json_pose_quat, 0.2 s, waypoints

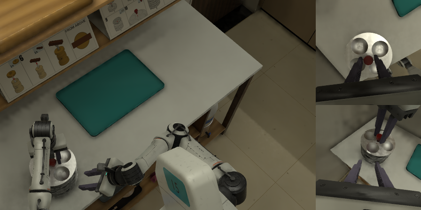R 448 84 944, 56 35 -75, 53 -85 0, 46. L 594 131 931, 0 0 -100, -41 -91 0, 40. Base. Camera -70 395 2466, 33 -41 -85, -68 -73 10
{"right": {"position": [0.448, 0.084, 0.944], "rotation": [0.098, -0.899, -0.256, -0.341], "gripper": 0.046}, "left": {"position": [0.594, 0.131, 0.931], "rotation": [0.000, -0.977, 0.212, -0.001], "gripper": 0.040}, "base": [0.000, 0.000, 0.000]}

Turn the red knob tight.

{"left": {"position": [0.594, 0.131, 0.935], "rotation": [0.000, -0.995, 0.099, -0.001]}}
